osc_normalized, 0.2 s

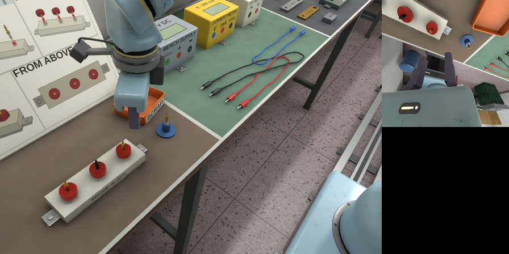R 513 146 134, 0 0 -100, 62 -78 -1, 37. Camera 232 410 490, 37 -58 -72, -78 -62 11

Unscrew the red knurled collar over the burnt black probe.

[0.059, 0.247, -0.036, -0.002, 0.005, -0.504, -0.03]
